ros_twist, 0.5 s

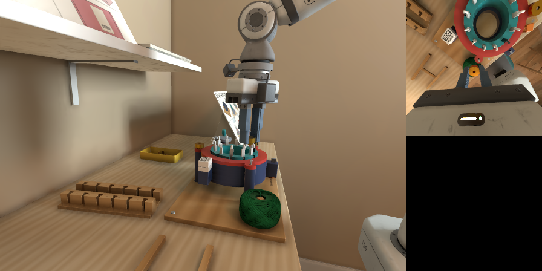R 434 19 957, 0 1 -100, -55 -84 0, 23. Base. Camera 362 482 1060, 36 -91 -22, -93 -37 3

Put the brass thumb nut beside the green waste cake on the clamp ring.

twist: {linear: {x: -0.009, y: -0.022, z: -0.018}, angular: {x: 0.00, y: -0.01, z: 0.38}}
gripper: {position: 0.000}
cmd_vel: {linear: {x: 0.000, y: 0.000}, angular: {z: 0.000}}
